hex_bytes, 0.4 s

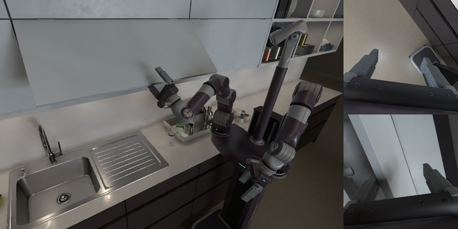R -63 312 841, -65 -54 53, 42 -84 -34, 94. L 337 662 538, -41 91 -1, 24 11 97, 94. Camera 1042, 3 51 86, 100 -5 0

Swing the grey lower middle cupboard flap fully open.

8B4C9E83D86197B8ED0007FC7FD7FF800800800000
